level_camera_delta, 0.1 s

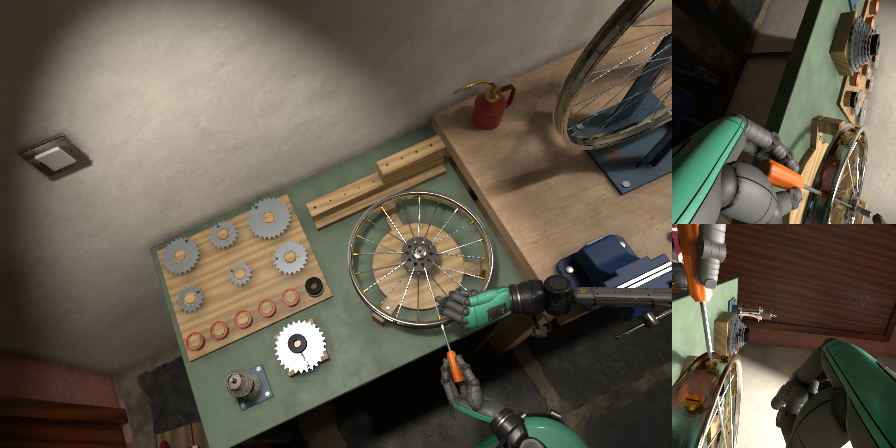R 103 1034 265, -76 42 50, -64 -31 -71, 0, tips 21 44 80, 17 48 125, 6 44 75, -10 40 66, -23 39 60. L 127 1123 148, -26 -15 95, 67 -74 6, 11, tips 15 -32 124, 24 -58 125, 6 -57 125, -10 -43 56, -22 -42 50. Base. Camera 1181, -10 91 39, 99 11 0

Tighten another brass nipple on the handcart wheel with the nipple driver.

R500500500t500500500i500500500m500500500r500500501l500500500 L502501499496496517489t503480493i497514494m500507497r500500500l500500500 B500500500
